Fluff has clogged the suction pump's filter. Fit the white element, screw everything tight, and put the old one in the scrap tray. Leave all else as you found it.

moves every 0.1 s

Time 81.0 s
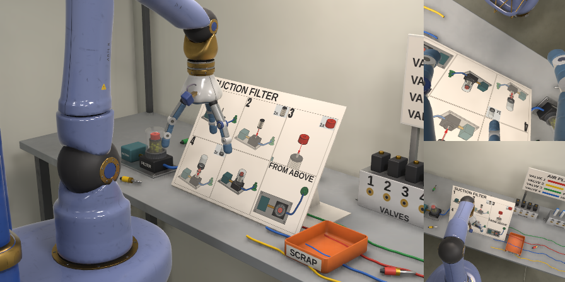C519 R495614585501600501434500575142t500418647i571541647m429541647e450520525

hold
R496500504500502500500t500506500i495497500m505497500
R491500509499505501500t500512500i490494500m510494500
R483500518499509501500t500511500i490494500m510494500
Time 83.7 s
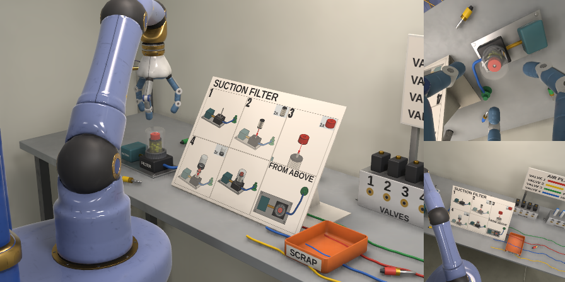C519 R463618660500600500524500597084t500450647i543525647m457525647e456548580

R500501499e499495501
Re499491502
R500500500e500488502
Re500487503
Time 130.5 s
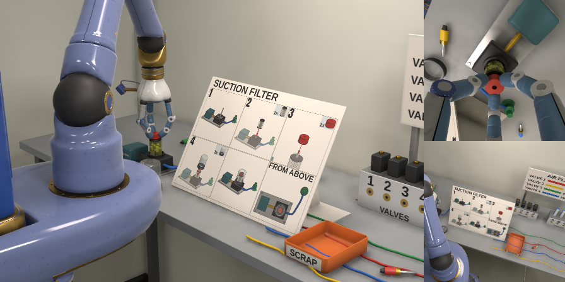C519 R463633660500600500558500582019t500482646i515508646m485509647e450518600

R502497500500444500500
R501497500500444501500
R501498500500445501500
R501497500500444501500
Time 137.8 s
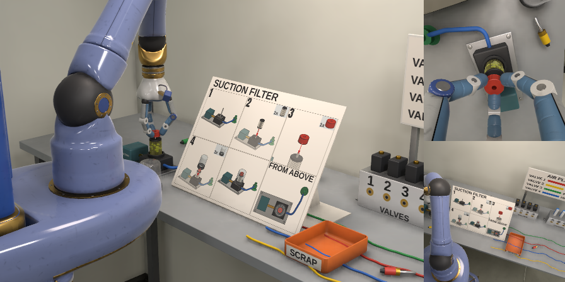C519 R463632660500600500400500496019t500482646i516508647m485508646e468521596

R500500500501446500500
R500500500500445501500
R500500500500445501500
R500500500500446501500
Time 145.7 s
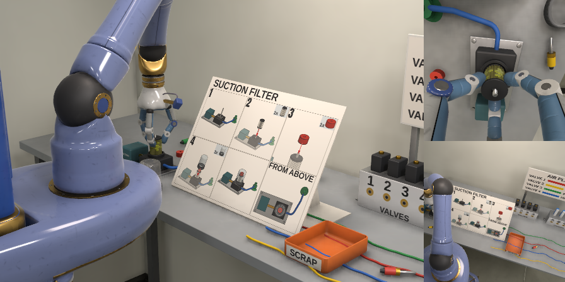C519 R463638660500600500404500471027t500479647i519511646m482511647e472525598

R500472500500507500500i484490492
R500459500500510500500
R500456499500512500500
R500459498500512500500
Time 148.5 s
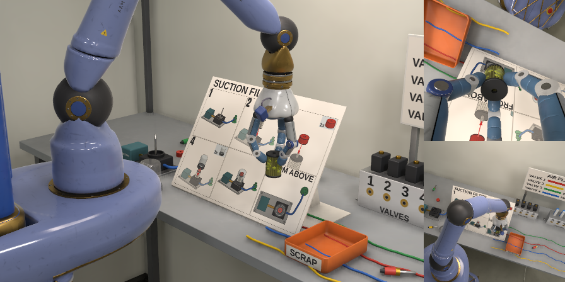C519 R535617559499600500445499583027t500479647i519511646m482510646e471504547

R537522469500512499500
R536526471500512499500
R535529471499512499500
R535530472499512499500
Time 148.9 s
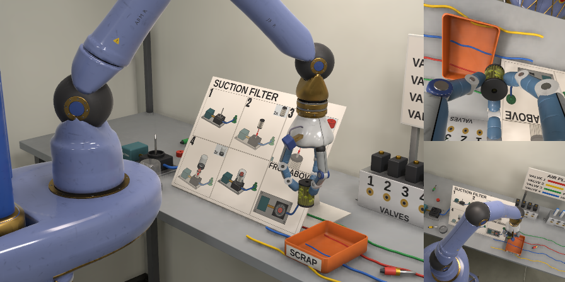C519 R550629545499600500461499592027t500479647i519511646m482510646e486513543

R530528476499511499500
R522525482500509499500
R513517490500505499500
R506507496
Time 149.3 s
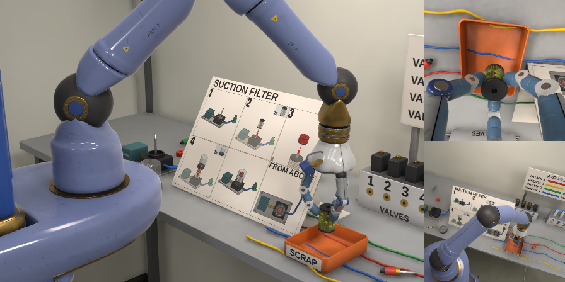C519 R558638538499600500471499596027t500479647i519511646m482510646e497522540

R502501500499501499500
hold
R500500501500500499500
hold
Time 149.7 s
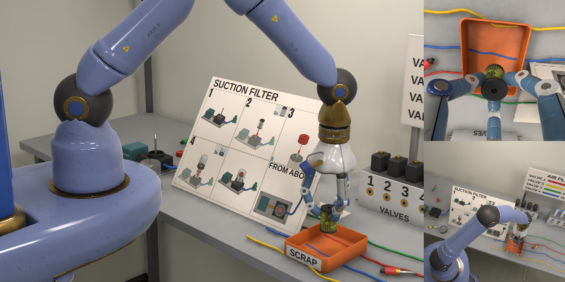C519 R559638538500600500471500596027t500479647i519511646m482510646e497522540

hold
R500506500
R500514500
R500520500
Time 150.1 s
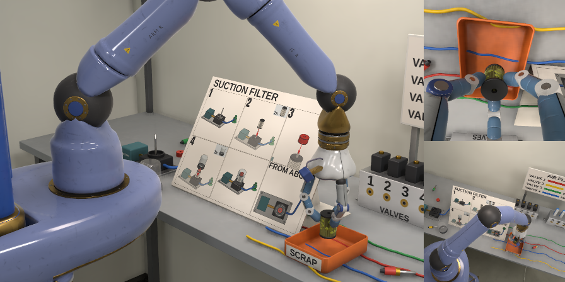C519 R559642538500600500471500596027t500479647i519511646m482510646e499523540

R500522500
R499519500
R500512500
R500506500
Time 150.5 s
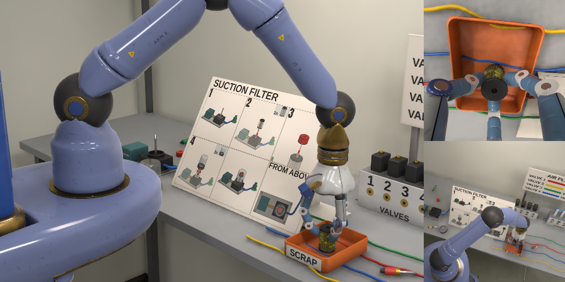C519 R559649538500600500471500596027t500479647i519511646m482510646e502527540

hold
hold
Rt500507497i493494497m507494497
Rt500499500i499500500m501500500
Ri501500500m499500500
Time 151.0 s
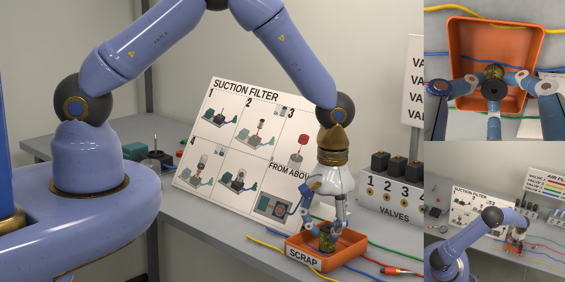C519 R559649539500600500471500596028t500478647i519511646m481510646e503527540

Rt500499500i501501500m499501500
Rt500498500i502501500m499501500
Rt500497500i502501500m498501500
Rt500491500i508504500m492504500
Rt500491500i508504500m491505500
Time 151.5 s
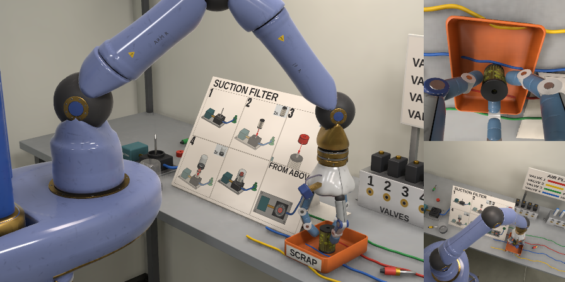C519 R558649538500600500471500596037t500473647i523514647m478513647e503527540

hold
hold
hold
hold
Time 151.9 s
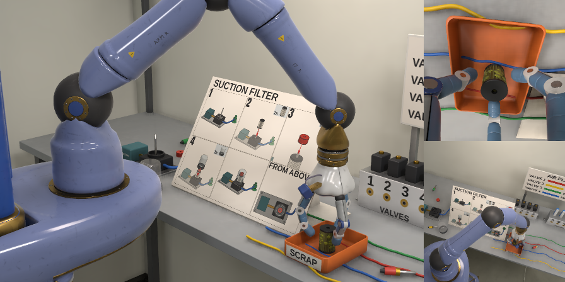C519 R559649538500600500471500596051t500466647i529517647m471517647e503527540

R500494500500499500500
R500484500500498500500
R500470500500497501500
R500458500500496501500
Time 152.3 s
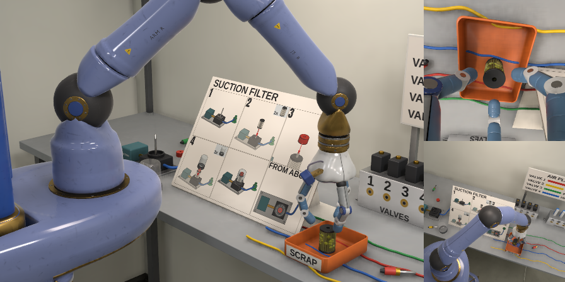C519 R559639538500600500468500595051t500466647i529517647m471517647e499524540

R500449500500495500500
R499447500500494500500
R500447503500494501500
R501447508500495501500
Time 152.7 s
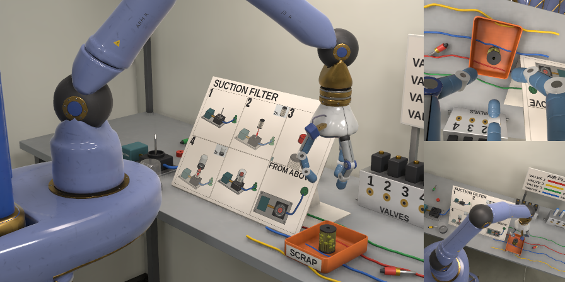C519 R558616539501600500460501592052t500466647i529517647m471517647e489514540

R502450517500495501500
R503454527501494501500
R504457535501494501500
R504460539500494500500
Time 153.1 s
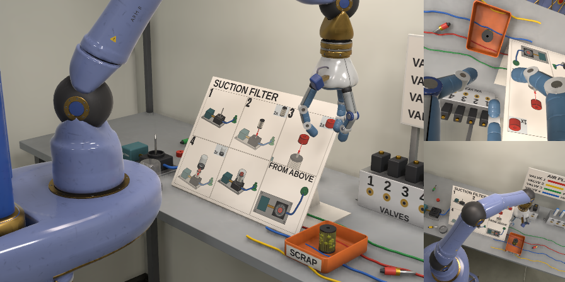C519 R560596552500600500452500588052t500466647i529517647m471517647e483510544

R504462541500494500500
R505463541500495501500
R505466543500495501500
R505471547500494500500
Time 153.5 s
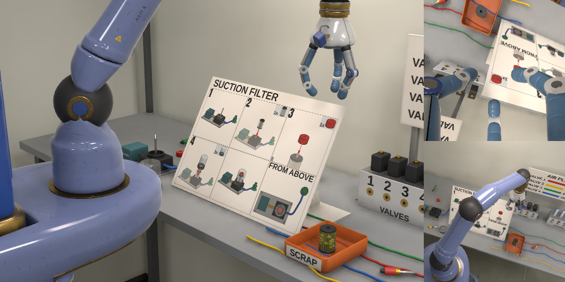C519 R562581570500600499445501584052t500466647i529517647m471517647e483510549

R505480550501494500500
R505491554501494501500
R506499555500495500500
R506502556500495500500
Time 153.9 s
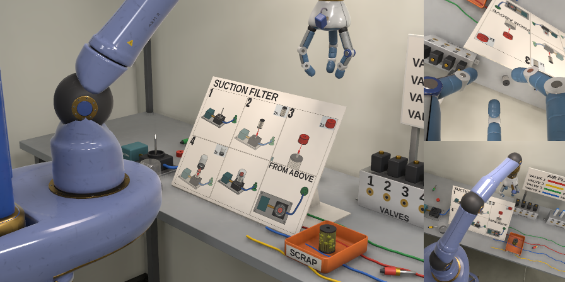C519 R564577593500600499439501579052t500466647i529517647m471517647e489516558

R505509554501494500500
R505520550501494500500
R504529546500495500500
R504535543500495499500
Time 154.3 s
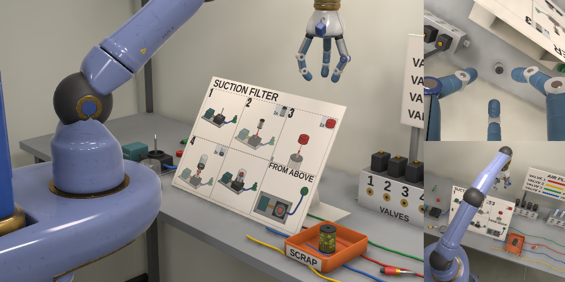C519 R566586615499600499432500573052t500466647i529517647m471517647e497527571

R504537541501494499500
R504538540501494499500
R504540538501495499500
R504543535501495500500
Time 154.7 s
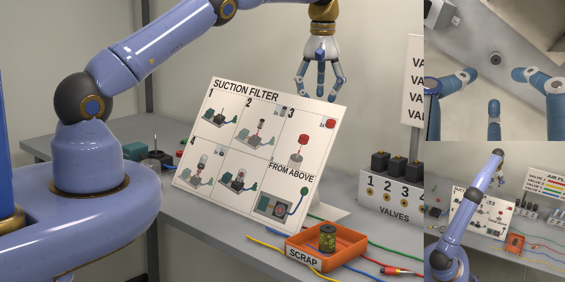C519 R568603632500600500426500567052t500466647i529517647m470517647e502540582

R503547527501494500500
R502551516501494499500
R501552507501495499500
R501553502500495499500
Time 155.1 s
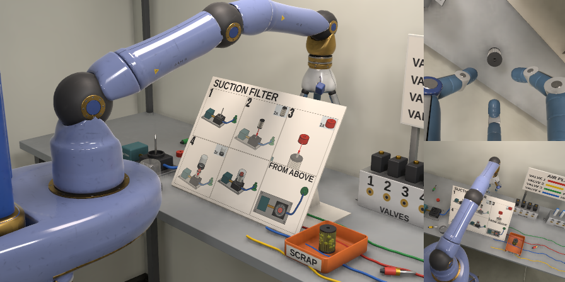C519 R568625638500600500421500561052t500466647i529517647m470517647e505552588

R501545500500495499500
R500532499501496500500
R500519498501497500500
hold
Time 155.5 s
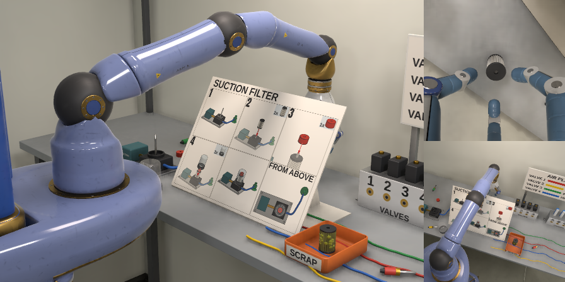C519 R568638638500600500417500556052t500466647i529517647m470517647e507557588

R500501500
hold
hold
R499506500t500502499i498499499m502499499
R498513499t500506498i493496498m508496498
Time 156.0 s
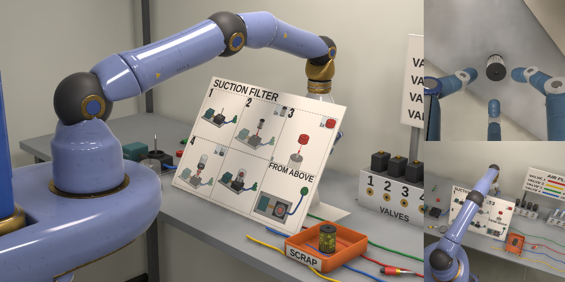C519 R568639638500600500417500556051t500467647i529517646m471517646e507558588

R498520499t500502500i498499500m502499500
R498523499t500505499i494496498m507496498
R499521500t500499501i502501501m498501501
R500513500
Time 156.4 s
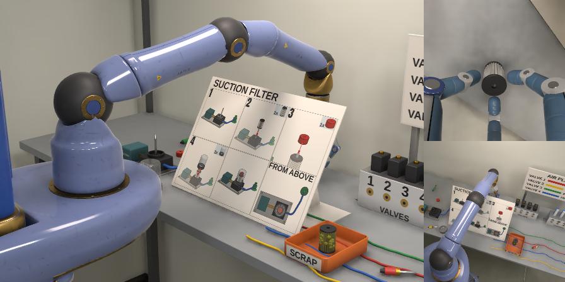C519 R568648638500600500417500556039t500471646i524514645m477514645e508561588

R500507500
hold
hold
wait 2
Rt500503500i498499500m502499500
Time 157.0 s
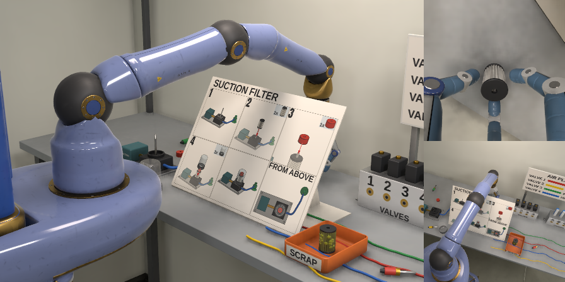C519 R568650638500600500417500556045t500470647i527515646m473515646e508562588

Rt500505500i496498500m504498500
hold
Rt500505500i496498500m504498500
Rt500505500i496498500m504498500
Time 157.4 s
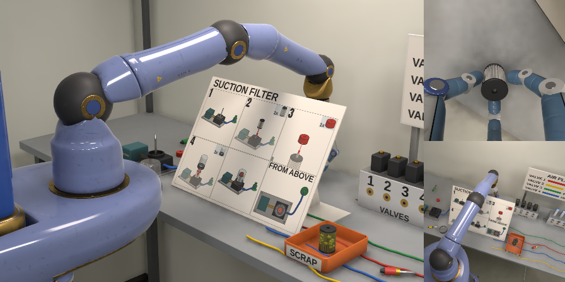C519 R568650638500600500417500556035t500476647i523513646m478513646e508562588

Rt500505500i496498500m504498500
Rt500505500i496498500m504498500
Rt500501500i499499500m501499500
Rt500504498i494496497m506496497
Rt500509496i488493494m512493494
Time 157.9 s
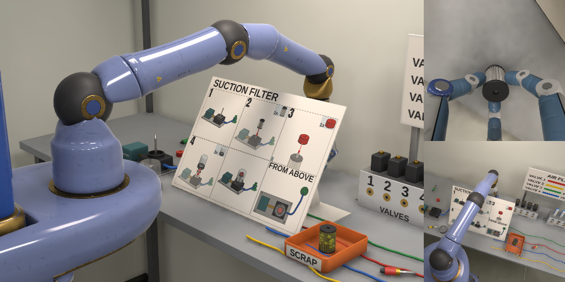C519 R568650638500600500417500556029t500479647i520512647m480512647e508562588

R500498500t500513494i484491492m517490492
R498490501500498500500m516491492
R495480503500496500500
R485472509500493500500
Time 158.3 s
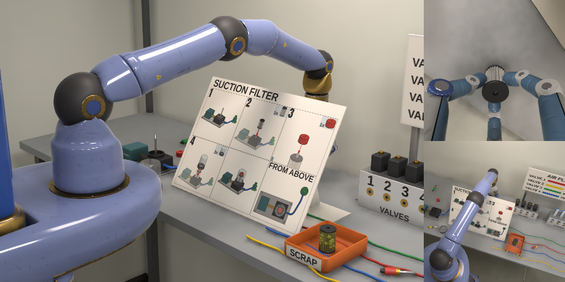C519 R567645639500600500416500554027t500480646i519511646m481511646e508559588

R475467517500491500500
R468467524500490500500
R465470528500490500500
R464471531500490500500
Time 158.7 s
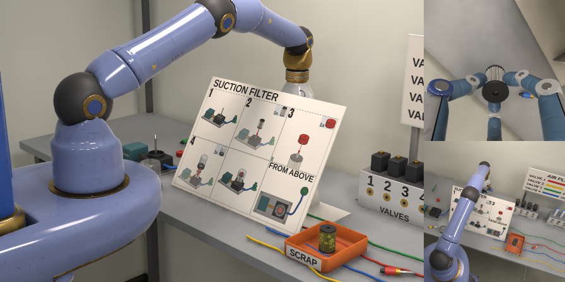C519 R554632648501600500409500541027t500480646i519511646m481511646e501547591

R464470532499490501500
R465470531499490501500
R465471532500490501500
R463473531500490501500
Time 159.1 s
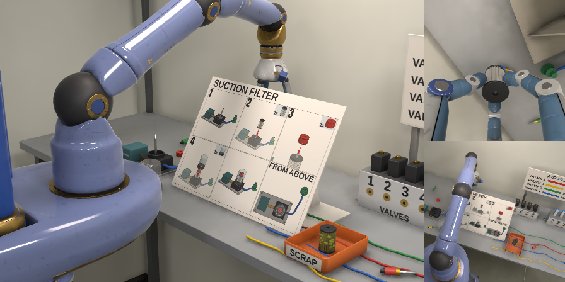C519 R538619662500600500404500527027t500480646i519511646m481511646e493542597

R462474531500490500500
R459483531500490500500
R455492530500490500500
R452498526500490500500
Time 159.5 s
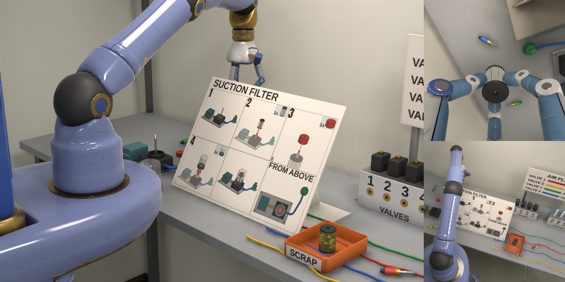C519 R520611676501600500401501512027t500480646i519511646m481511646e484541604

R449499521500490501500
R446499513500490501500
R445499504501490501500
R445499493501490500500
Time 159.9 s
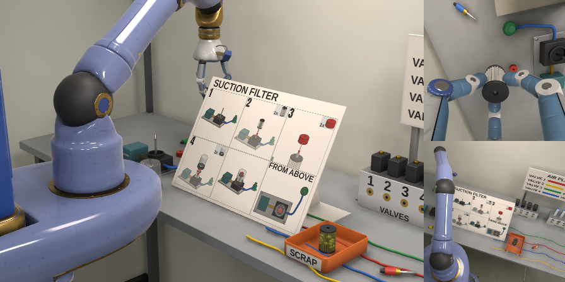C519 R497611682500600500400500497027t500480646i519511646m481511646e475535605

R447499484500490500500
R450499476499490501500
R455499470500490501500
R460499466500490501500i485493493m515490492
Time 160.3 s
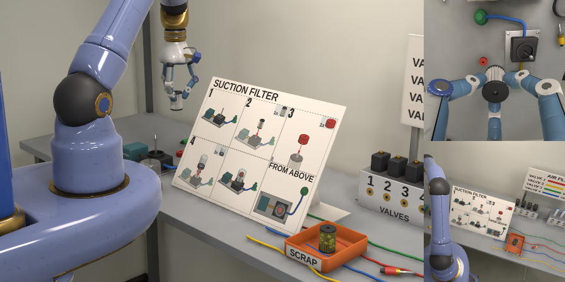C519 R475611673501600501402501482027t500480646i519511646m481511646e467521596

R464499465499490501500
R474499473499492501500
R485499482499495501500
R494500491
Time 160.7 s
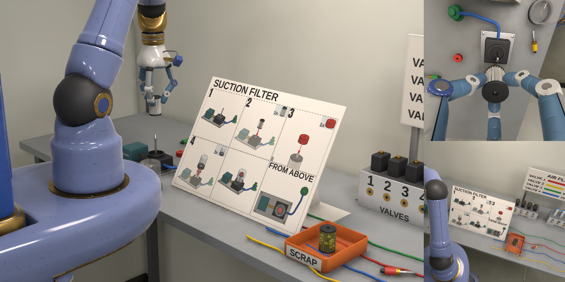C519 R463611661500600501405500470027t500480646i519511646m481511646e462513588

R499500497499499500500
hold
hold
hold
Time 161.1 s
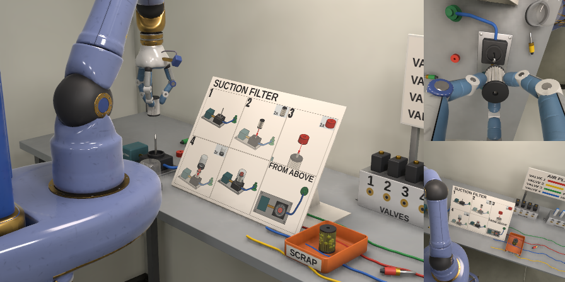C519 R463611660500600500405500469027t500480646i519511646m481511646e462513587

R501510500
R502520500
R502527500
R500529500
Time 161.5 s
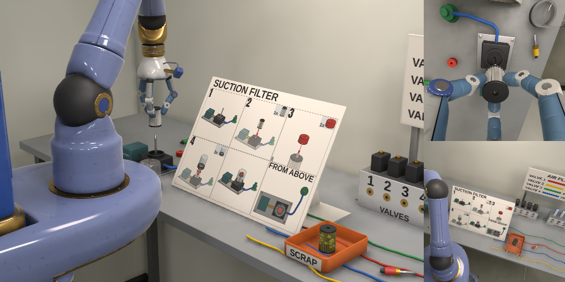C519 R464620660500600499405500469027t500480646i519511646m481511646e464515590

R499523500
R500514500
hold
R500501499
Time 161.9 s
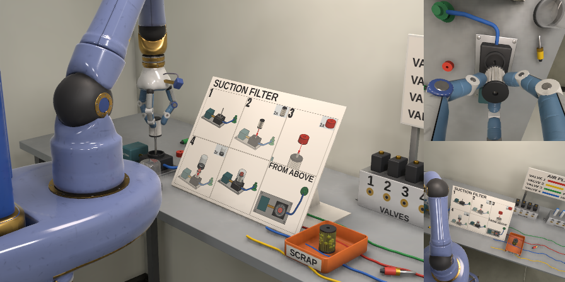C519 R463626660500600500405500469027t500480646i519511646m481511646e465518593

hold
hold
R500508500
R500518500
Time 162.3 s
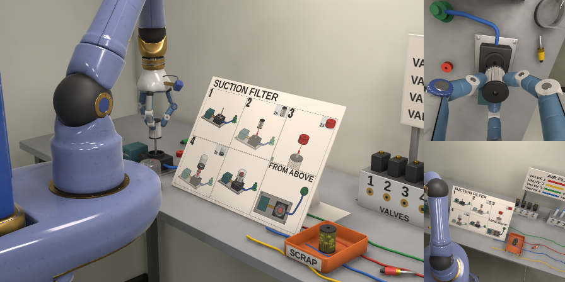C519 R463628660500600500405500469027t500480646i519511646m481511646e465518594

R500525500
R500527500m516492492
R500524500
R500517500
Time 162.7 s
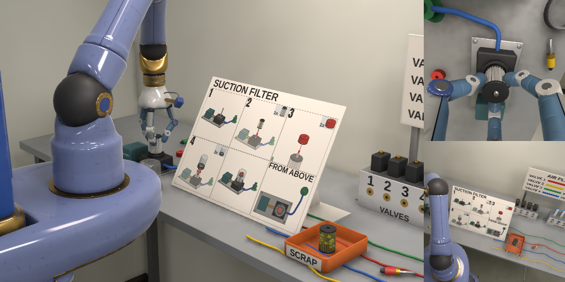C519 R463639660500600499405500469027t500480646i519511646m481511646e467523599

R500508499
hold
R500500500
Re496499501
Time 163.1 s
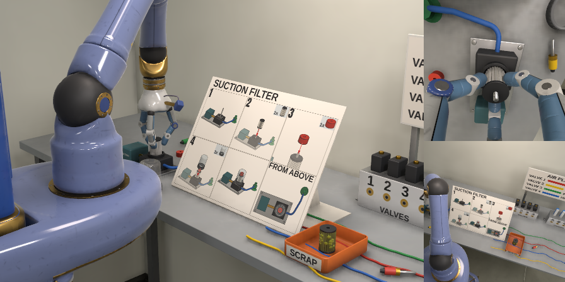C519 R463640660500600500405500469026t500480646i519511646m481511646e467524600

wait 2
Rt500509496i489495495m512493494
Rt500503499i496498499m504498499
Rt500499500i501500500m499500500
Rt500499500i501501500m499501500
Rt500498500i501501500m499501500
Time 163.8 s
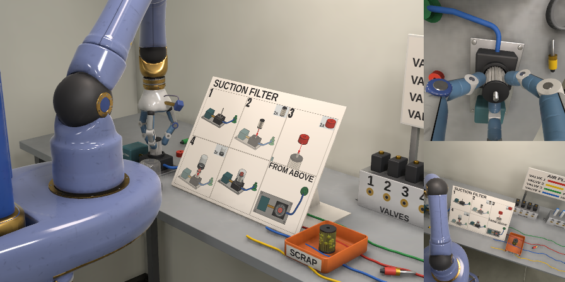C519 R463640660500600500405500469031t500478646i521512646m479513646e466524600

Rt500498500i502501500m498501500
Rt500493500i505503500m495503500
Rt500492500i506504500m494503500
Ri504502500m496502500
hold
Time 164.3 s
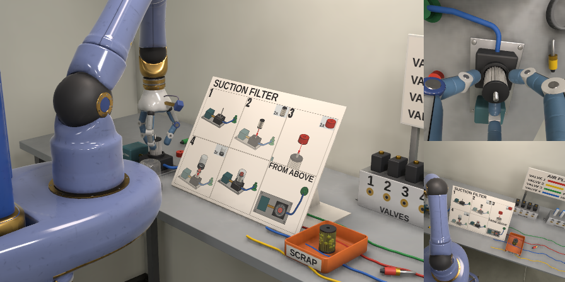C519 R463640660500600500405500469044t500470646i526515646m474515646e466524600

R500498500
R500489500500498500500
R501479500500495500500
R502469502500491500500
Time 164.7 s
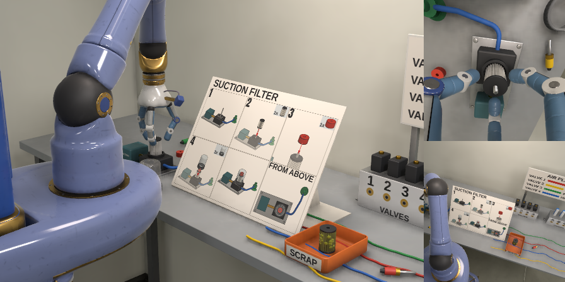C519 R463636660500600500406500466045t500470646i526515646m474515646e466521598

R504466507500489500500
R511477519500488500500
R517494530500488501500
R522512538500488501500
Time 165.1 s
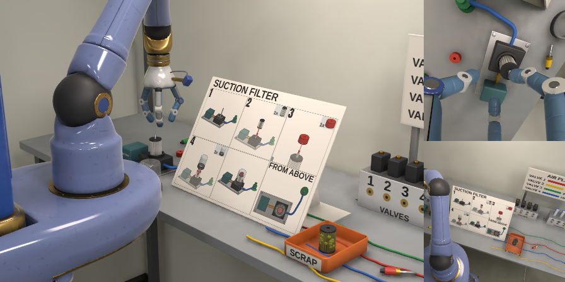C519 R468626668500600500413500450045t500470646i526515646m474515646e469523598

R523524540500488500500
R521535537501488500500
R518540531501489500500
R513536521501491499500
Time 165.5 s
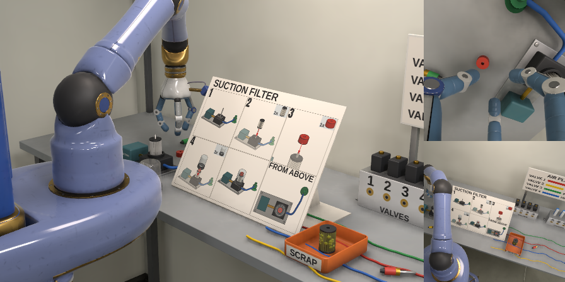C519 R477639683499600499424498435045t500470646i526515646m474515646e474542611

R507528513501493499500
R503515506
hold
hold
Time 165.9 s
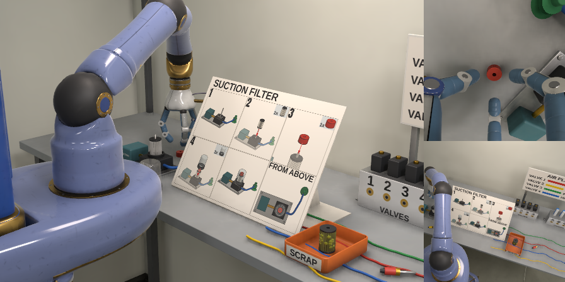C519 R479647687500600499428499431045t500470646i526515646m474515646e475549614

R499500499
hold
R500502500t500502500i498499500m502499500
R500510501t500501500
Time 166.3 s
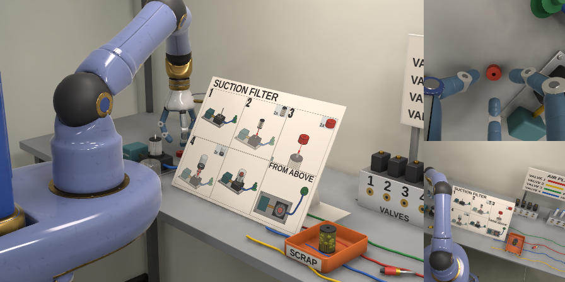C519 R479647687500600500428500431044t500470646i526515646m474515646e475549614

R499519501t500505499i493496498m507496498
R499522500t500503500i498499500m502498500
R500518500t500504499i495497498m505497498
R500511499t500500501i501501501m499500501
